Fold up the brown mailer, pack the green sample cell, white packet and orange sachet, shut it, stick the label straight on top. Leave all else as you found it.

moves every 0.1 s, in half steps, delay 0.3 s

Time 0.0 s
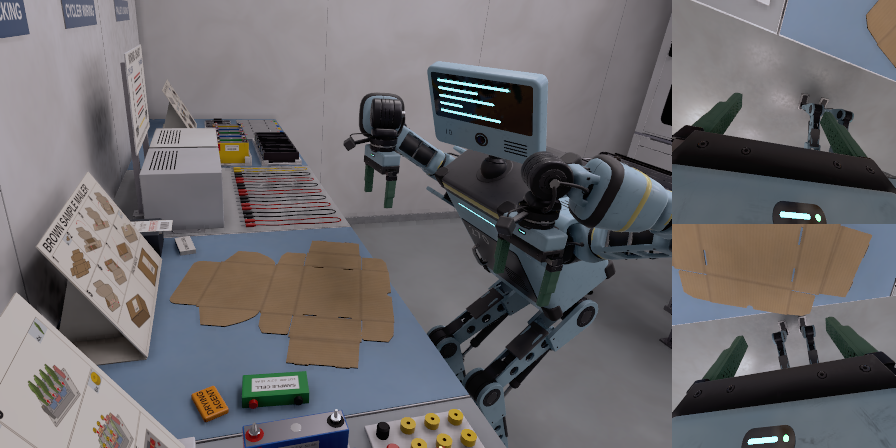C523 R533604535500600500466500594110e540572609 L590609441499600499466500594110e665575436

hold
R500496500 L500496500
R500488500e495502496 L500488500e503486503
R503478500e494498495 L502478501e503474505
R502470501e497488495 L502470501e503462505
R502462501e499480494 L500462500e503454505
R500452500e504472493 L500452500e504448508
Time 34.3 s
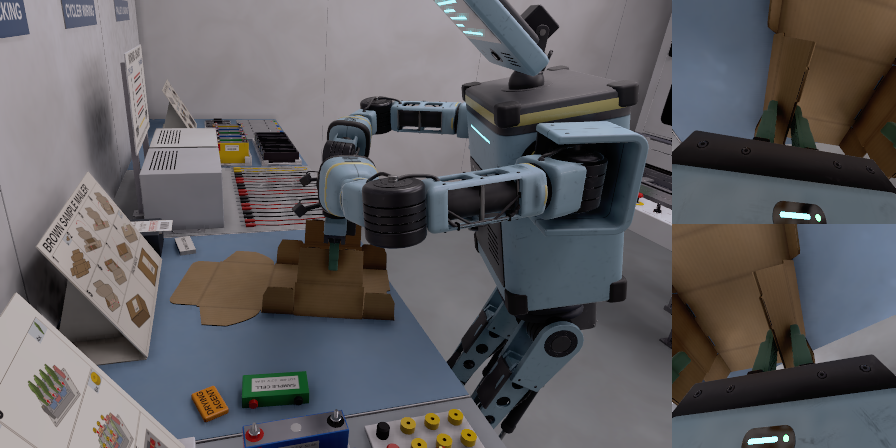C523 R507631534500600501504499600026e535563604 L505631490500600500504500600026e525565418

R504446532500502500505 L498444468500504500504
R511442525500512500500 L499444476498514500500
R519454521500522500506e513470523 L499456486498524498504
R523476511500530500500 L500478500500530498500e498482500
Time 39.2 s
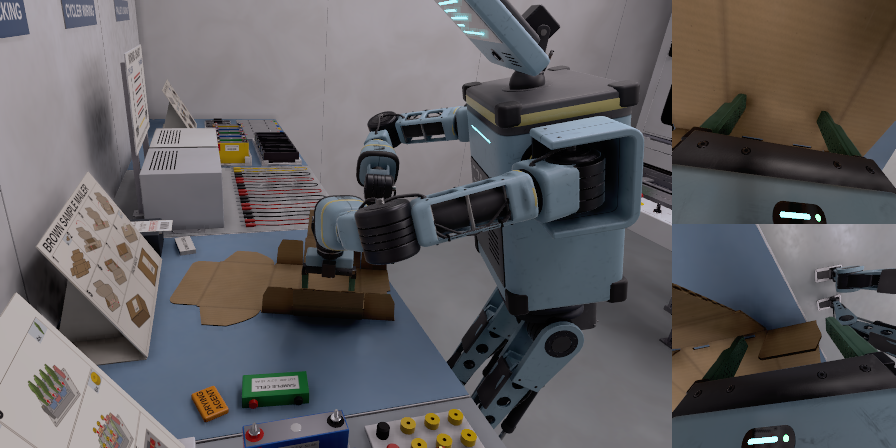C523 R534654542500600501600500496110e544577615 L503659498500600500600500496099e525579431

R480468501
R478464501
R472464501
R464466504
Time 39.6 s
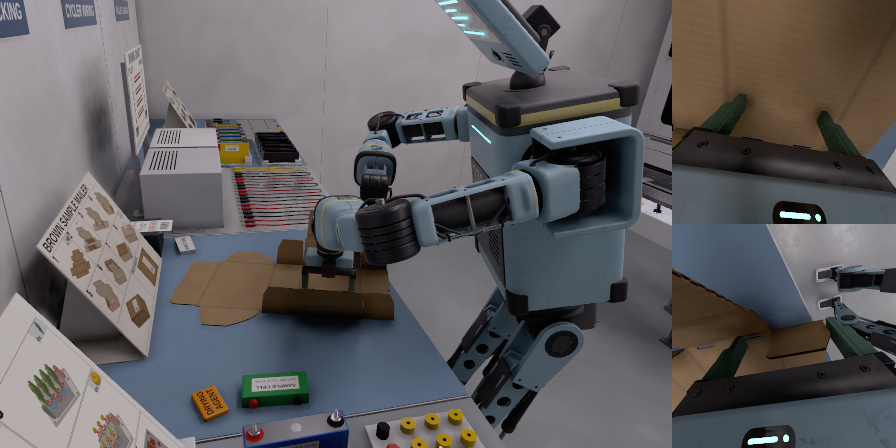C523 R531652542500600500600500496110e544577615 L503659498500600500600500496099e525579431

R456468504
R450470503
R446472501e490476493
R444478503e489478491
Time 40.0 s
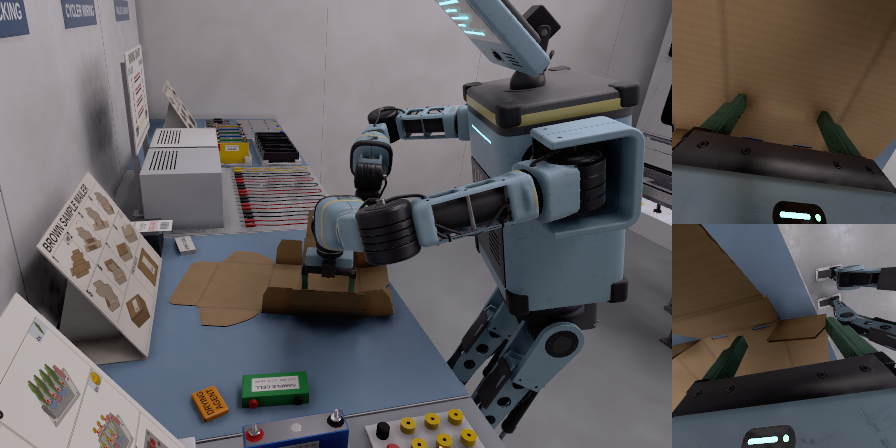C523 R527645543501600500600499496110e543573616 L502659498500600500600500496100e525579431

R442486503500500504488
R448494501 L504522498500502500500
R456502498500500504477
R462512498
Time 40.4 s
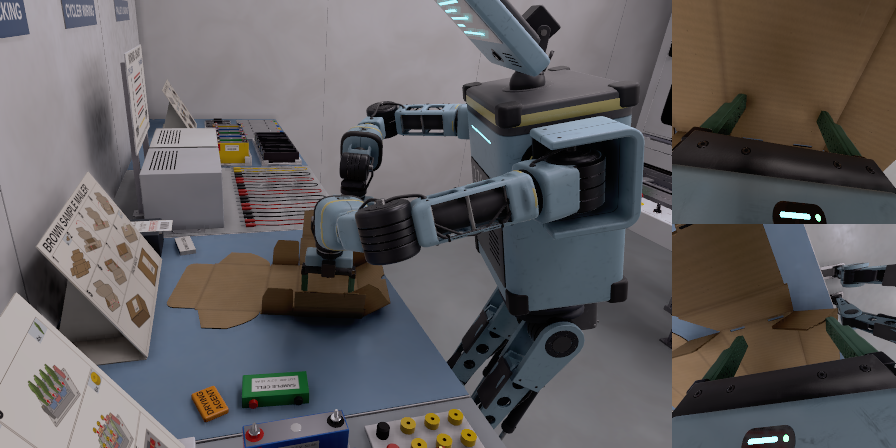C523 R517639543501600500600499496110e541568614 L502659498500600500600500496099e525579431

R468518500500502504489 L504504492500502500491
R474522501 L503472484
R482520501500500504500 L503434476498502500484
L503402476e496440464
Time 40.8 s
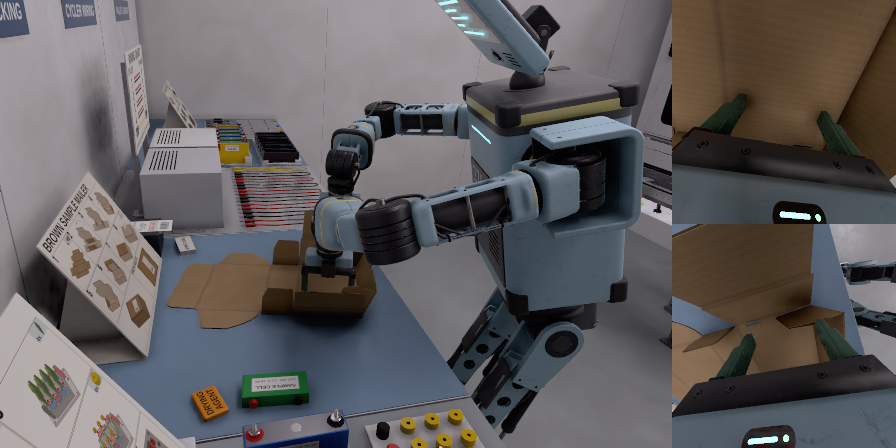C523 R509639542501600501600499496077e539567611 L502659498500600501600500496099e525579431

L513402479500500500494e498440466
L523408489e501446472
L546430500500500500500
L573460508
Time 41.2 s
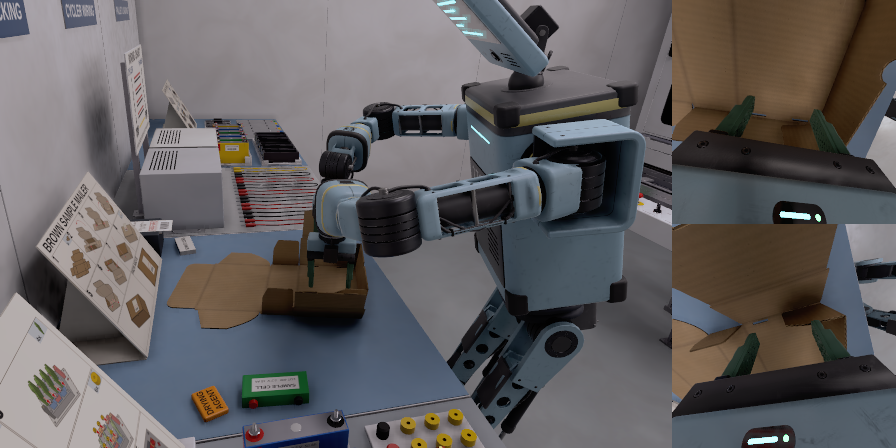C523 R506640542501600500600499496073e538568610 L504644493500600500600500496072e524572424

L581500514
L567532521
L545560520500500498492
L521580517
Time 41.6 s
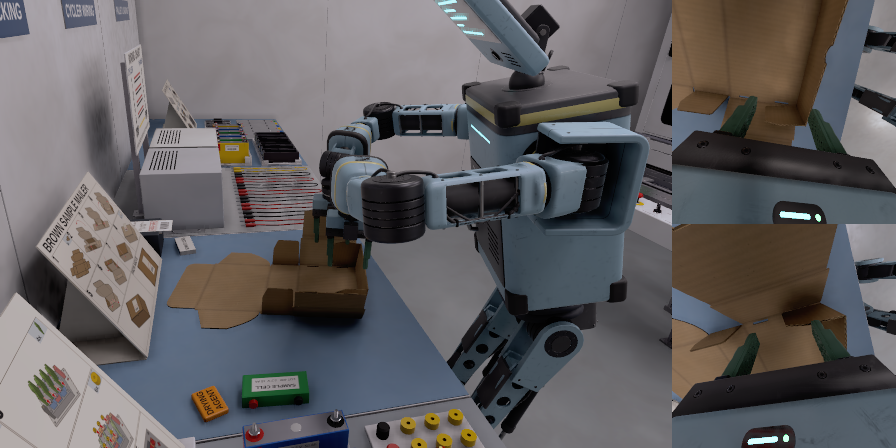C523 R506640542500600500600500496073e538568610 L516632494499600500600501496072e524564420

L505588512500500500478e503544522
L498582508
L498564506500500500472
L500540502
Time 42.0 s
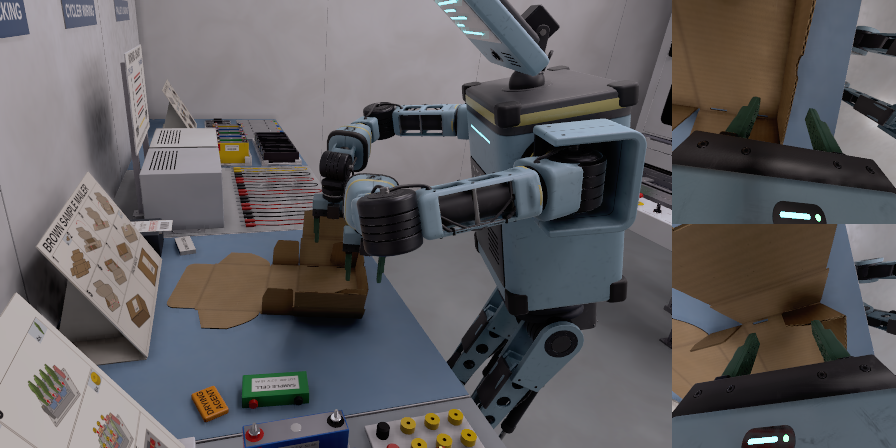C523 R506640542500600500600500496073e538568610 L524646497500600500600500496057e524572424

L498518500
L498508500
hold
L500500500
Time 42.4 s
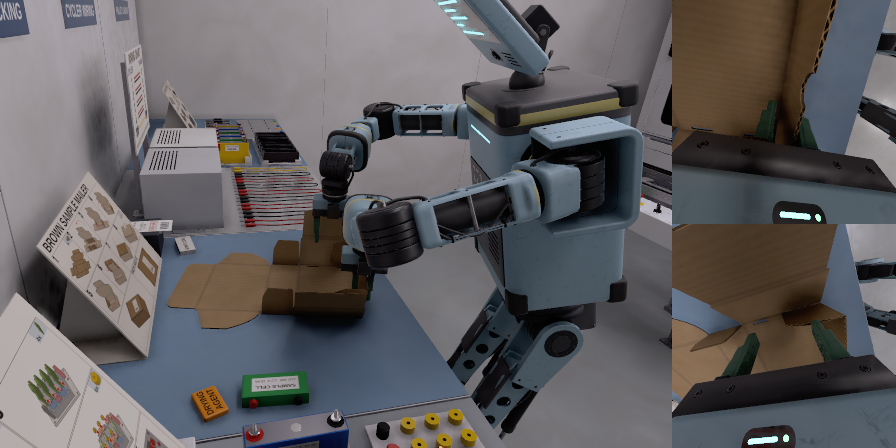C523 R506640542500600500600500496073e538568610 L524657498500600500600500496022e525579427

L500500500500500500478
hold
hold
hold
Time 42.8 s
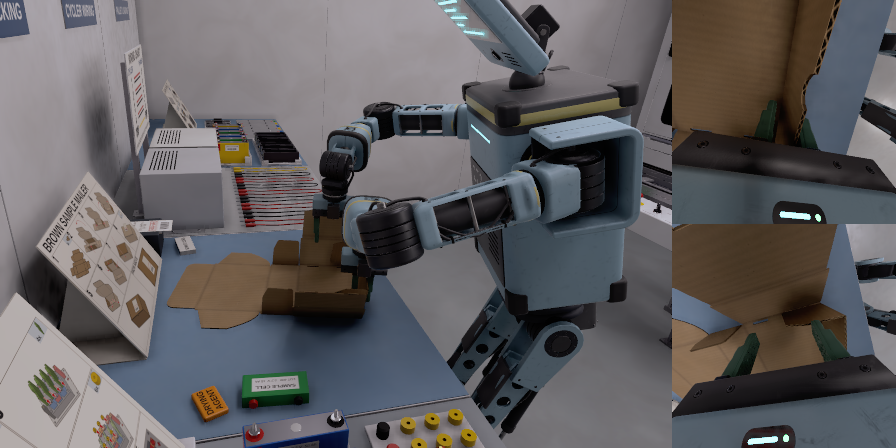C523 R506640542500600500600500496073e539568610 L524658498500600500600500496022e526579427

hold
hold
R494494502500500502504
R484472503 L504504502
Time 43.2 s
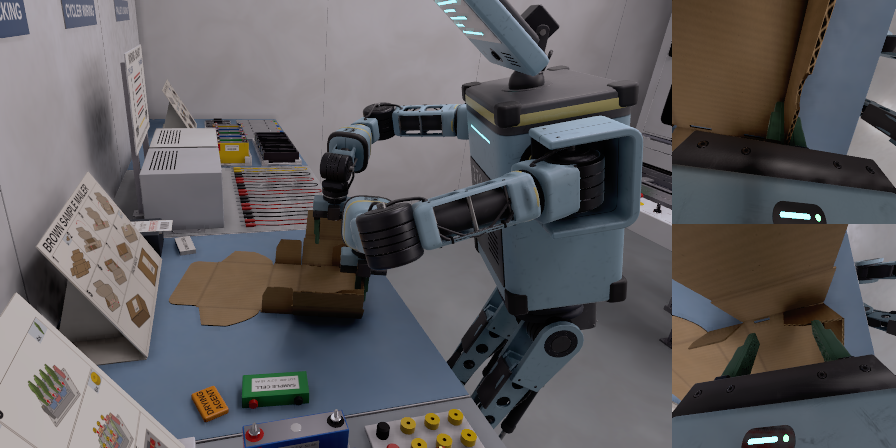C523 R506641542501600501600499496074e539568610 L523658498500600500600500497003e526579427

R456464504500500502517 L502508500
R418480506 L502512500
R392498508500500500518 L502518500
R384504510 L502524500
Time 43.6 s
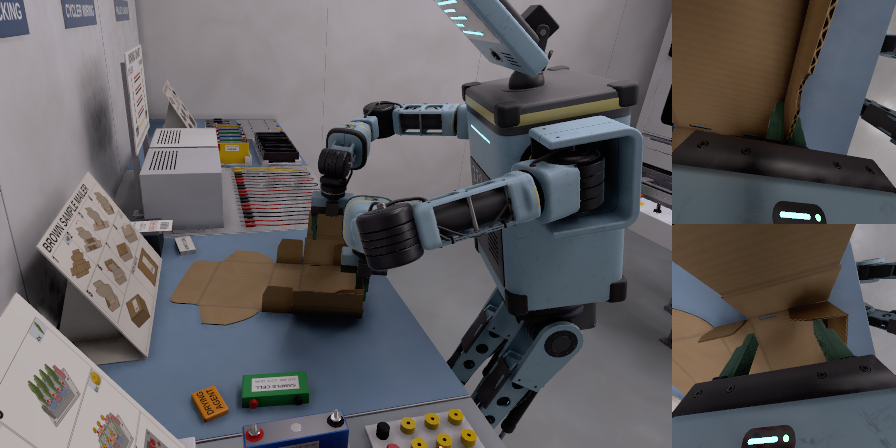C523 R504637543500600501600500496085e538567610 L523658498499600500600501497002e526579427

R410504509 L502526500
R456502504
hold
R496500502
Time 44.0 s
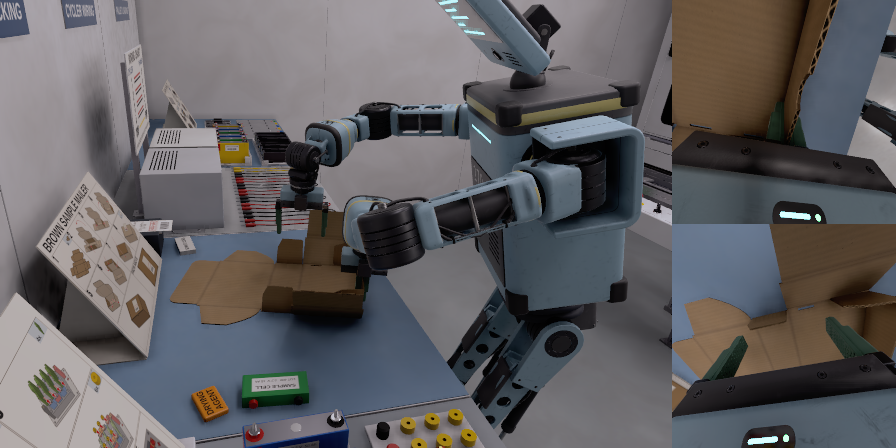C523 R482636544500600501600500496110e534566601 L523658498499600500600501497002e526579427

hold
R496510502
R496526502
R496540502
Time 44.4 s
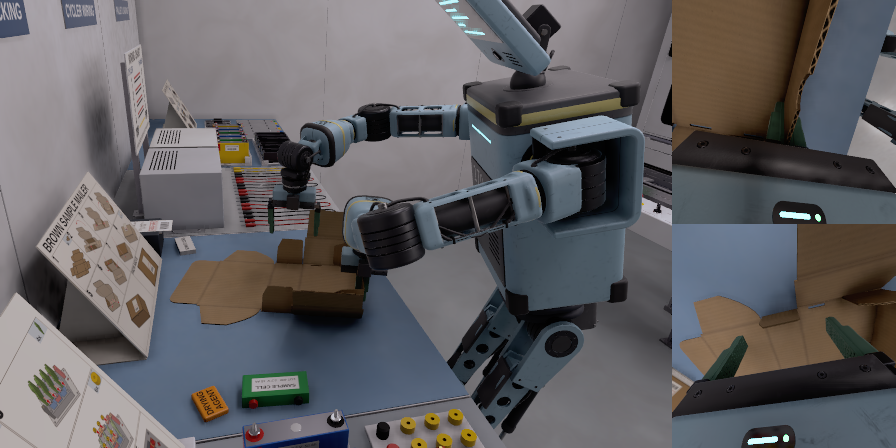C523 R479636545500600501600500496110e533567598 L523658498499600500600501497002e526579427

R494546502
R496548502
R496546502
R496546502
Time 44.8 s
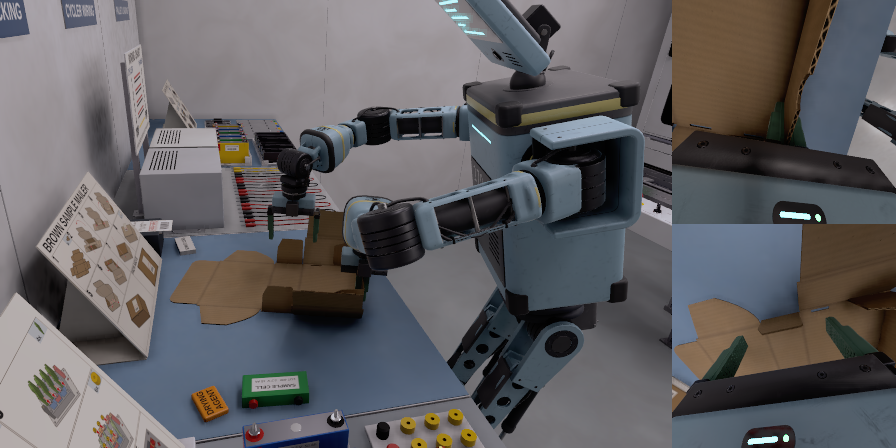C523 R479642545500600501600500496110e533569597 L523658498499600500600501497002e526579427

R494542502
R500532502
R508514502
R514496501
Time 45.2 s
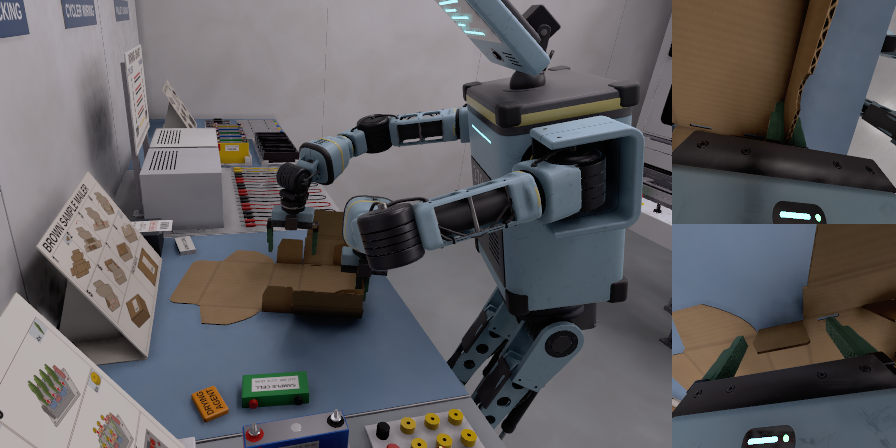C523 R478652545500600501600500496110e533575595 L523658498499600500600501497002e526579427

R514480501
R512472499
R514468499
R520468499
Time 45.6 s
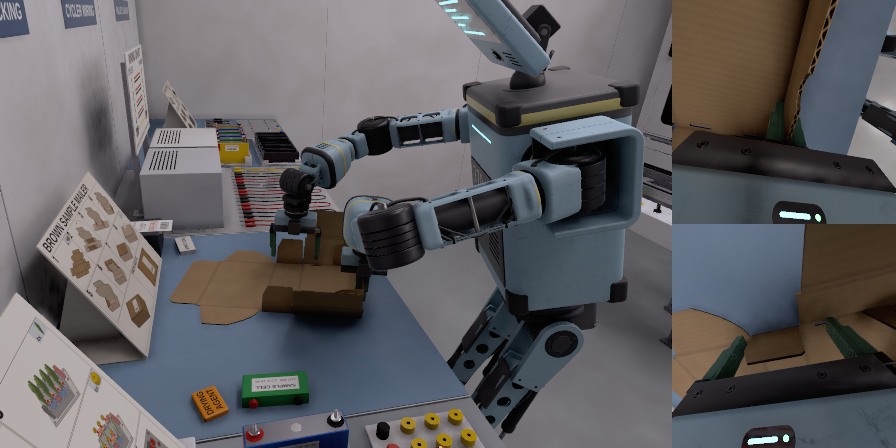C523 R481653545499600501600501496110e534576596 L523658498499600500600501497002e526579427

R526468499
R532470498e503476524
R540474498
R550482497
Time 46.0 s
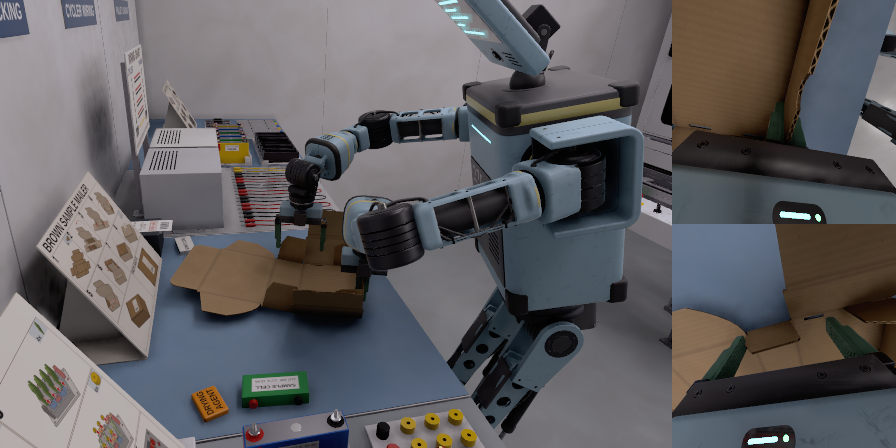C523 R484646545499600501600501496110e535573600 L524658498499600500600501496002e526579427

R554490497
R554498497500500492488
R550506495
R546514494499500490477
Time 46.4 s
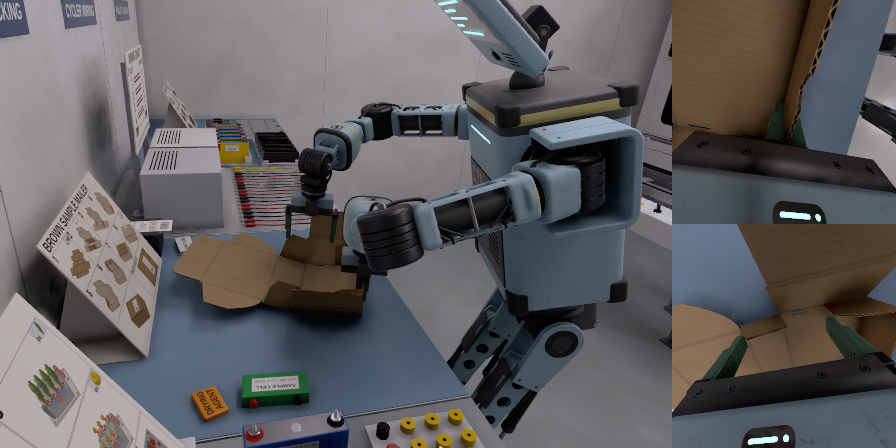C523 R492639545496600501600504496110e536568606 L524658498499600500600501495002e525580427

R540524496
R532530498499498490489
R526534501
R518536503500500492496
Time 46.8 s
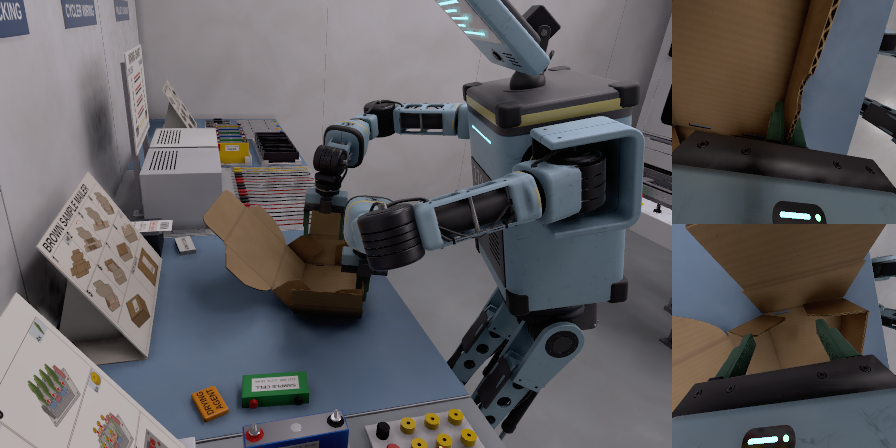C523 R500637543496600500600504495084e538566609 L524658498499600500600501495002e526580427

R508538504
R502536506500500492495
hold
R498532506
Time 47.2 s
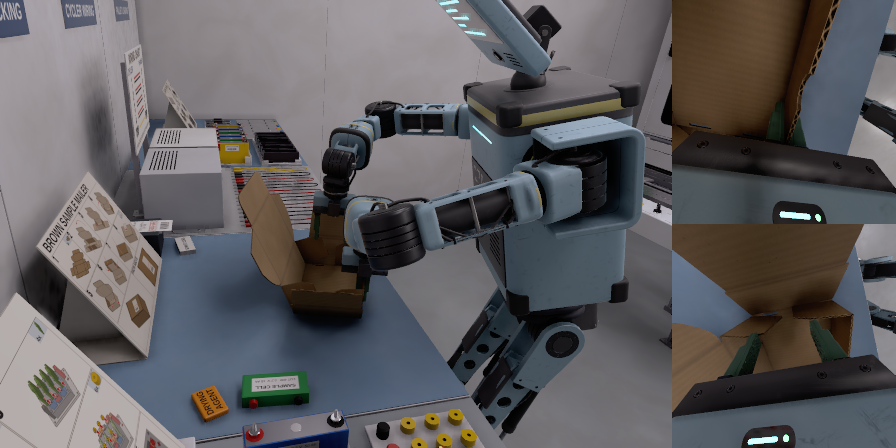C523 R505638543496600500600504496069e539567611 L524658498499600500600501495002e526580427

hold
hold
R496520506499502490505
R496508506499504490525
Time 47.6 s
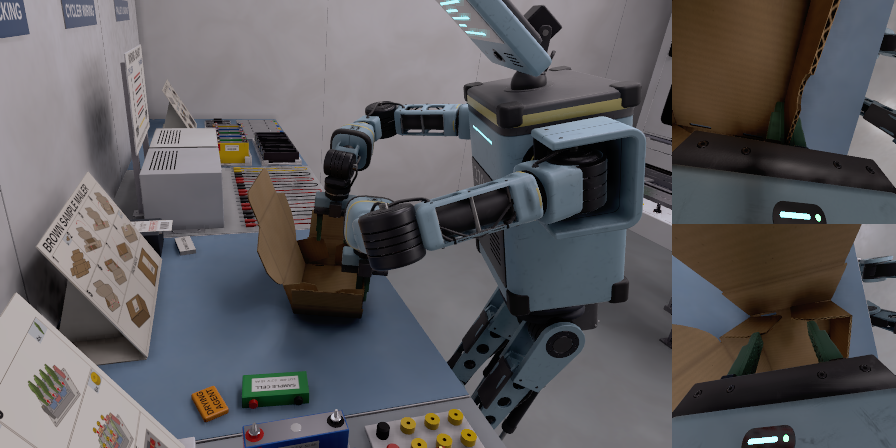C523 R506639543496600500600504496063e539568611 L524658498498600500600502495002e526580427

R492496506
R490490507500502492527
R480480507
R470474506500500496508
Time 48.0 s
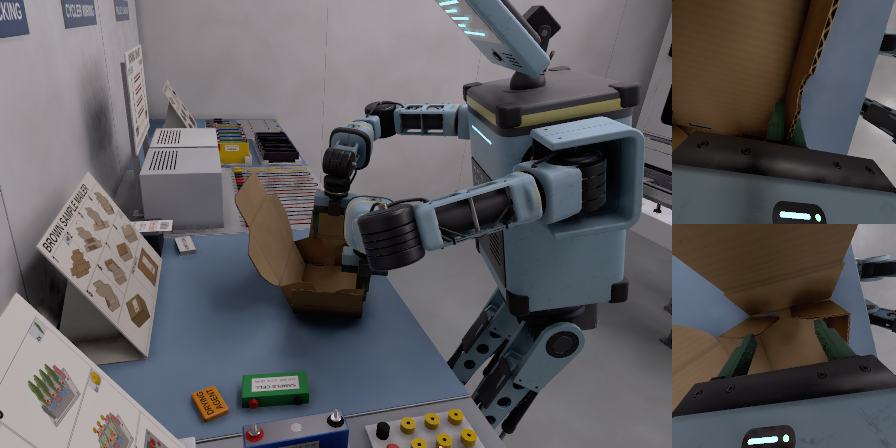C523 R505637543497600500600503494087e539567611 L524658498499600500600501495002e525580427

R452482506
R440494507
R444506507
R458510504
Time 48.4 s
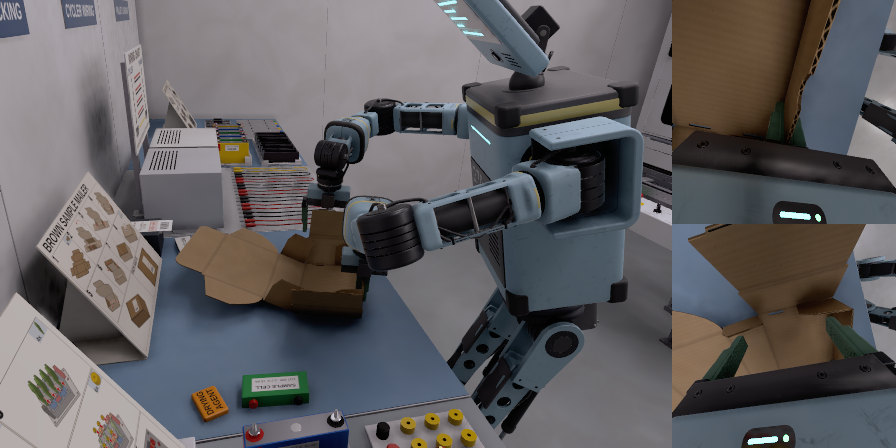C523 R501633544500600500600501494110e538565610 L524658498499600500600501495002e525580427

R476510501
hold
hold
hold
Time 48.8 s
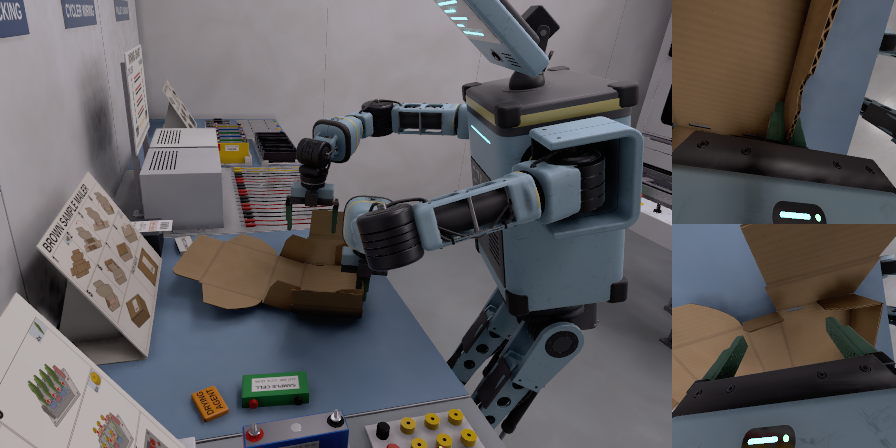C523 R491633545500600500600500494110e536565606 L524658498499600500600501495002e525580427

hold
R498504502
R496506502
R496506502
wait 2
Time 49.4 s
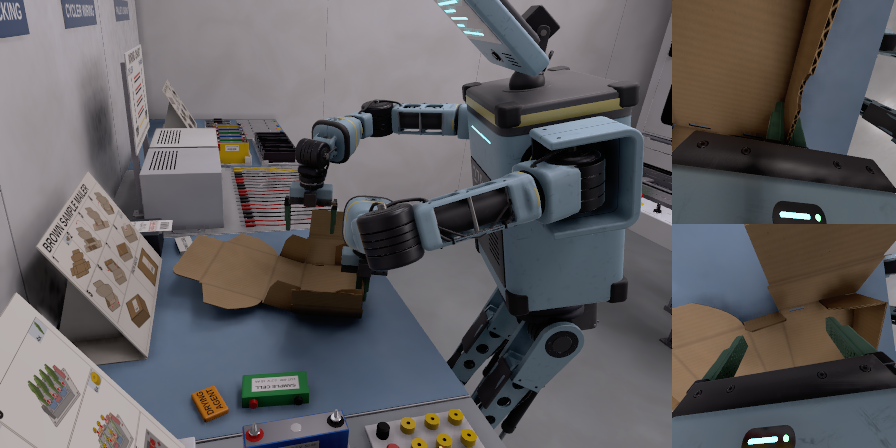C523 R490633545500600500600500494110e536565606 L524658498499600500600501495002e525580427

R466510504
R438518505
R446540503
R470560504
R490570503
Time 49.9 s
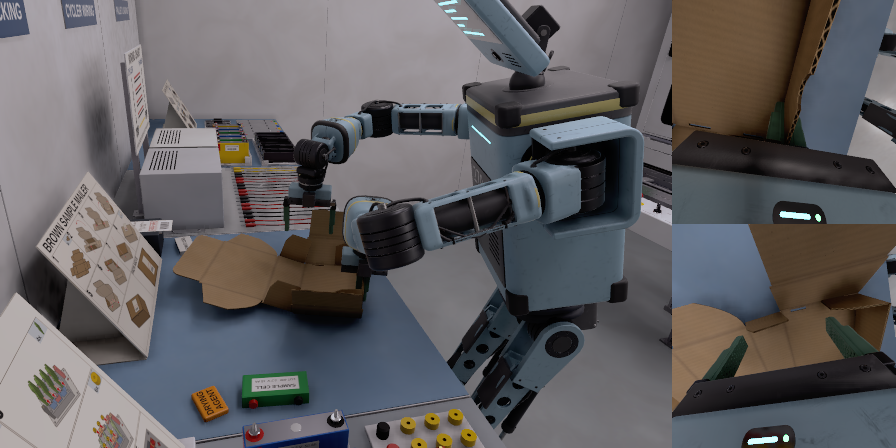C523 R488634546500600501600500494110e535566604 L524658498499600500600501495002e525580427

R500564500
R508542500
R518516499e505498512
R520494501
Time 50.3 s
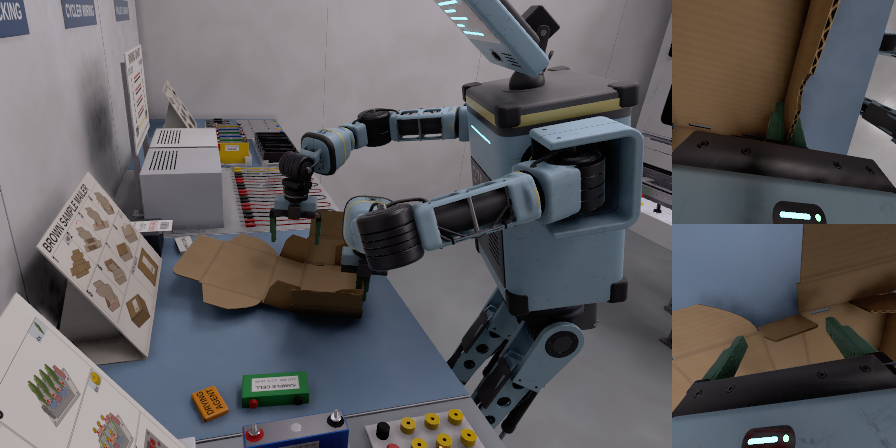C523 R480645546500600500600500494110e534572598 L524658498499600500600501495002e525580427

R520482501
R522476499500500500500
R526474497
R532476498
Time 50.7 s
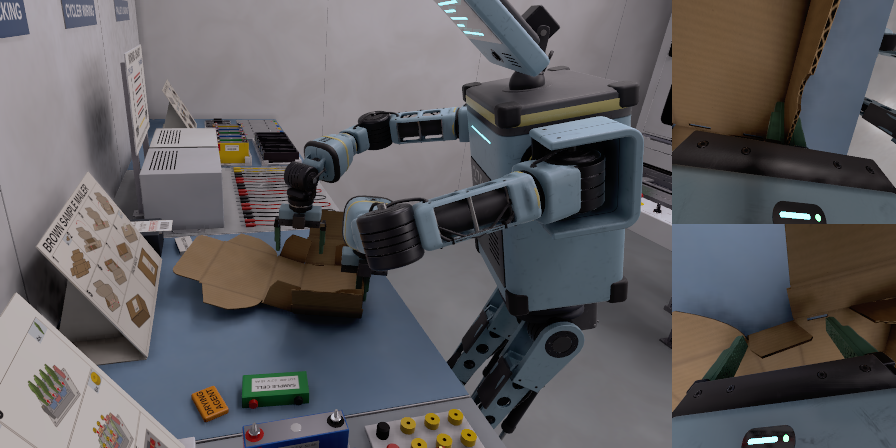C523 R484649546500600500600500494110e534573600 L524658498499600500600501495002e525580427

R538478498
R544484498
R546488498500500498488
R544496498
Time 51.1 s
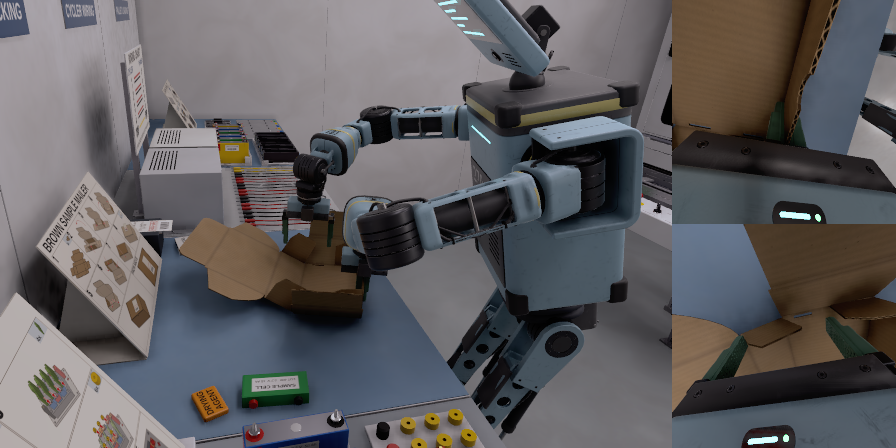C523 R490643545499600500600501494110e536569604 L524658498499600500600501495002e525580427

R538502496500500496482
R532508496
R528512497500500496489
R524516499
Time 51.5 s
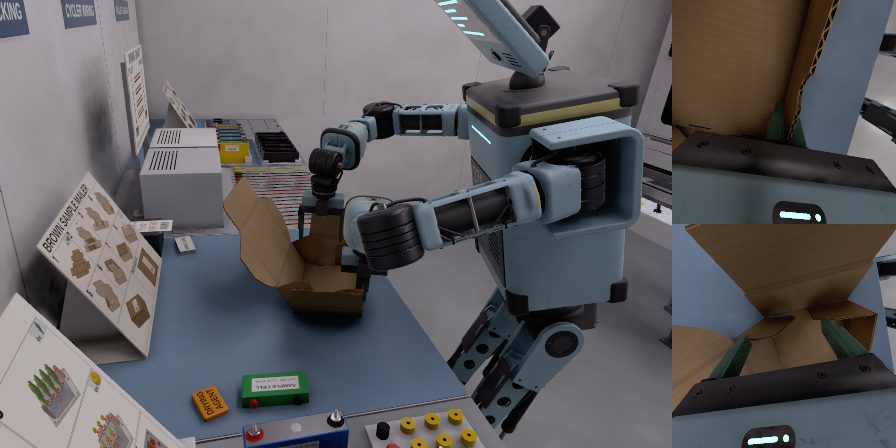C523 R499639545498600500600502494098e538567609 L524658498499600500600501495002e525580427

R518518499500500498496
R510520499
R502520502
R502520502500500496494
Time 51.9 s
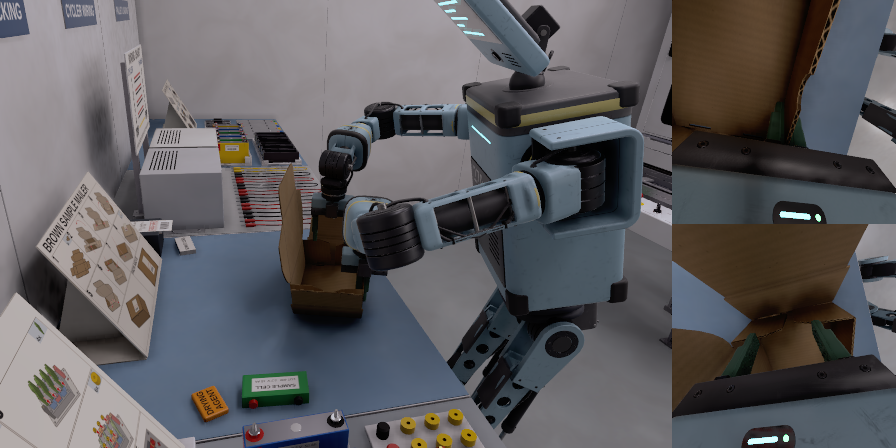C523 R505640544499600500600501494074e539568611 L524658498499600500600501495002e525580427

R504520502
hold
hold
hold
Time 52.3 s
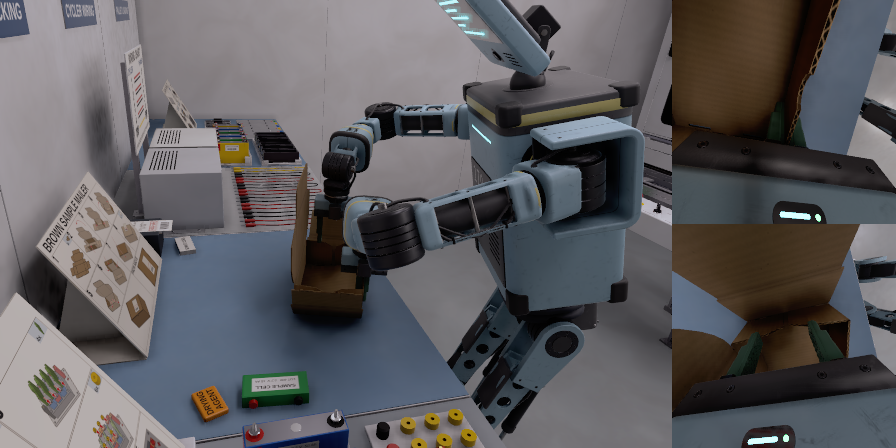C523 R507641544499600500600501494064e539569611 L524658498500600500600500495002e526580427

hold
L500516504500502500500
R500518500 L503506510500502500513
L503502510
R500518498500500500495 L500494508500502500519
L496464496
R500518500500498498493 L495436488500500500511e493456484
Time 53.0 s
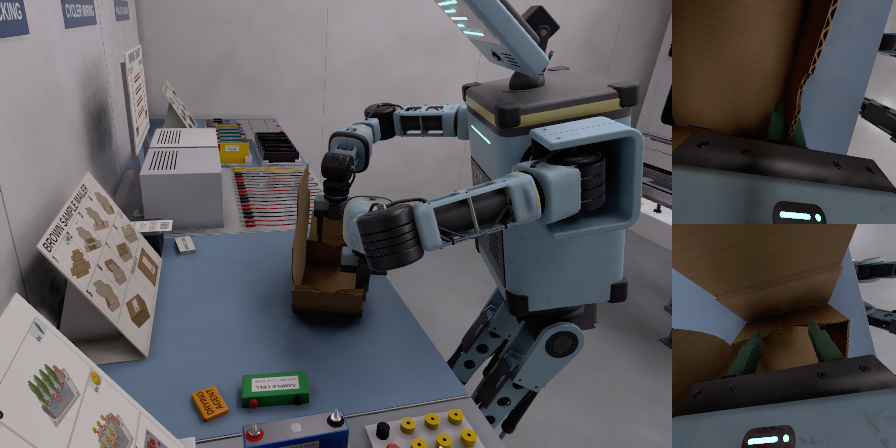C523 R507641544500600500600500494063e539569611 L524658499500600500600500495005e525580427

L497414484
L497404482500498500503
L493414472500488502500
L490432462502478502497
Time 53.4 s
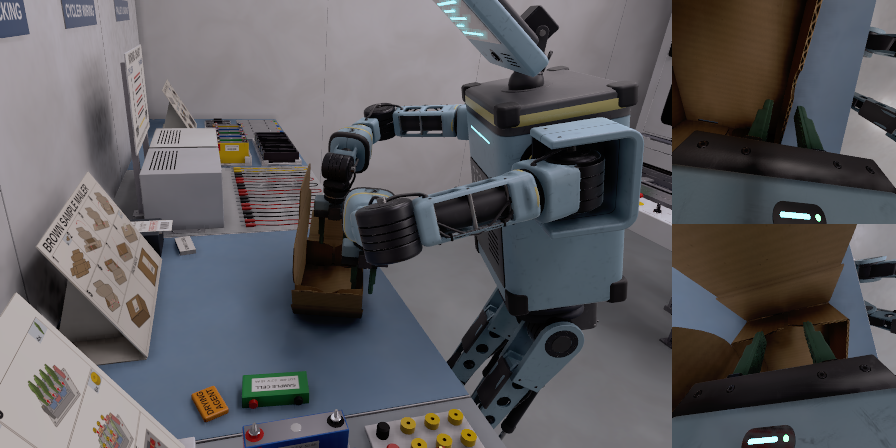C523 R506641543499600500600501494051e539569611 L524651499500600500600500494035e524575426

R500516500 L488452457504470502500
R500516500500500498509 L484464455504464504500e519476447
R500514500 L484472455504464504500e521478449
L486472455504464504496e523482449
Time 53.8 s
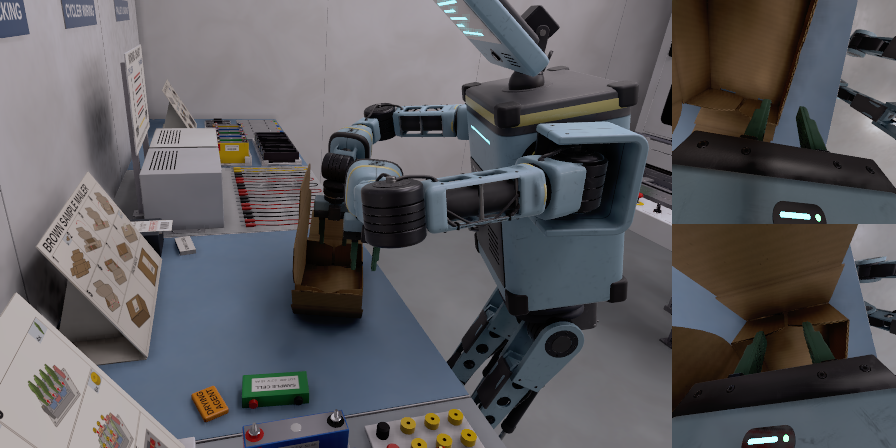C523 R506641543499600500600501494051e539569611 L523632493498600501600502503035e525565418

R502518502 L486474453504464504500e523488449
L482476453504464504500e525488451
L480482455506464504500e528492455
L476488455506464504500
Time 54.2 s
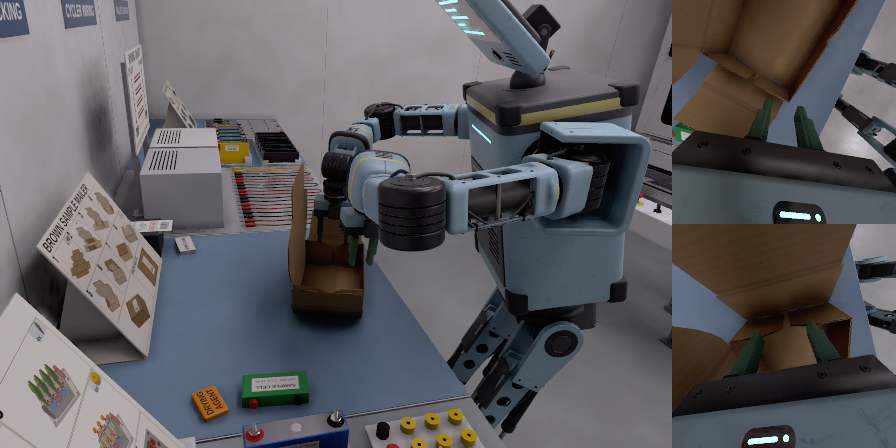C523 R506641543499600500600501494059e539568611 L520624483494600504596504529031e530560406

L474496453504464504500
L472500453504462504500
L472502455504462504500
L472502455504464504500
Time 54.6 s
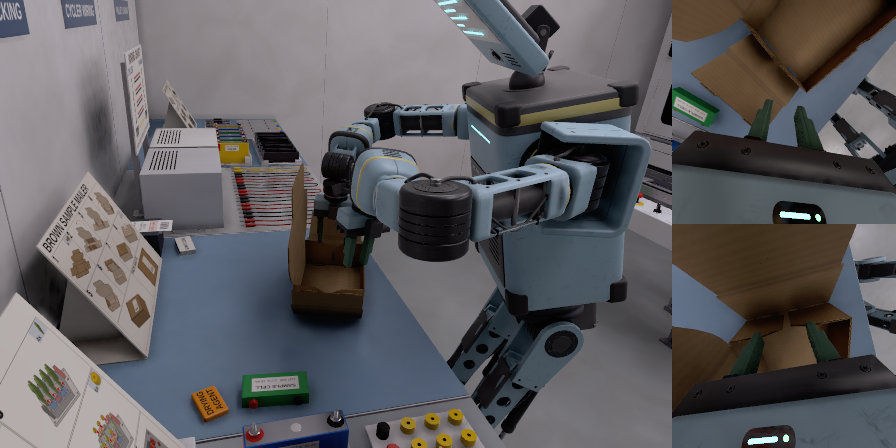C523 R506641543499600500600501494060e539568611 L516620473490599506584505554031e536559396

L472502455504464506500
L472502453504464506500
L472502453504464504500
L472502455506464504500e523496479
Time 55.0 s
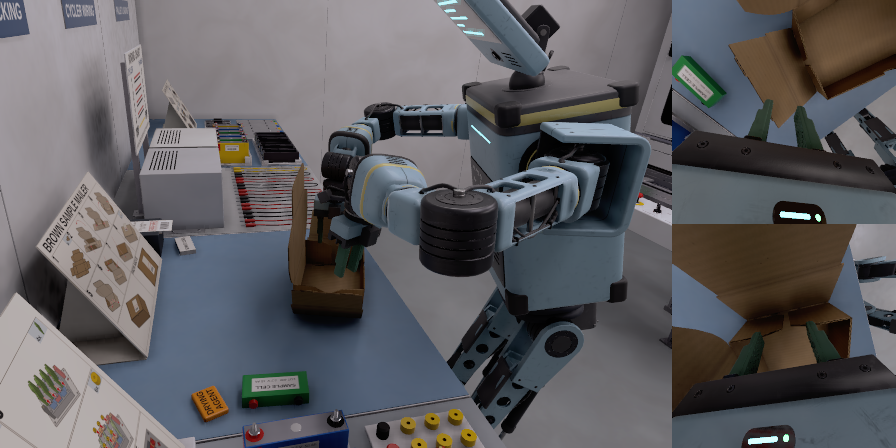C523 R506641543499600500600501494060e539568611 L511620464485599506565505575031e542559388

L474506461506464506500
L476510465504464506500
L476514469504464504500
L479516473504466504500
